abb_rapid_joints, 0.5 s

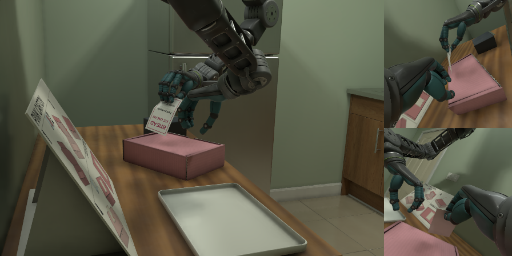R joints -21 38 -59 100 -32 31 33, 85 46 185, 4 75 -67, 19 65 74, 0, tips 13 42 123, 18 51 125, 4 54 124, -12 55 120. L joints -33 42 -83 101 91 76 -64, -25 120 136, 29 -4 -96, -95 14 -29, 25, tips 15 -27 124, 21 -67 125, 4 -67 125, -12 -68 121. Torso joints 636. Base. Camera -417 1053 365, 39 -89 -23, -91 -40 2
T_ROB_R: MoveAbsJ [-20.6,37.8,-59.0,100.2,-32.0,30.7,33.4], vmax, fine, tool0;
T_ROB_R: g_MoveTo 0.0;
T_ROB_R: Set_thumb [13.3,42.4,122.9];
T_ROB_R: Set_index [17.8,51.3,124.9];
T_ROB_R: Set_middle [4.4,54.3,124.0];
T_ROB_R: Set_ring [-12.0,55.4,120.4];
T_ROB_L: MoveAbsJ [-33.0,41.7,-83.3,100.7,90.7,75.8,-63.6], vmax, fine, tool0;
T_ROB_L: g_MoveTo 24.9;
T_ROB_L: Set_thumb [15.1,-26.9,124.1];
T_ROB_L: Set_index [20.6,-67.1,125.1];
T_ROB_L: Set_middle [4.3,-66.5,124.8];
T_ROB_L: Set_ring [-12.2,-67.7,121.4];
Set_torso [636.3];
Set_base [0.0,0.0,0.0];

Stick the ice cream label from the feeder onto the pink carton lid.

T_ROB_R: MoveAbsJ [-19.5,35.6,-58.7,94.7,-29.1,34.9,35.5], vmax, fine, tool0;
T_ROB_R: Set_thumb [17.4,62.0,114.1];
T_ROB_R: Set_index [19.7,35.3,117.3];
T_ROB_R: Set_middle [4.6,48.9,121.3];
T_ROB_R: Set_ring [-12.0,55.2,120.4];
T_ROB_L: g_MoveTo 24.7;
T_ROB_L: Set_thumb [15.3,-26.9,124.1];
T_ROB_L: Set_index [20.6,-67.2,125.1];
T_ROB_L: Set_middle [4.3,-66.7,124.9];
T_ROB_L: Set_ring [-12.3,-67.6,121.5];
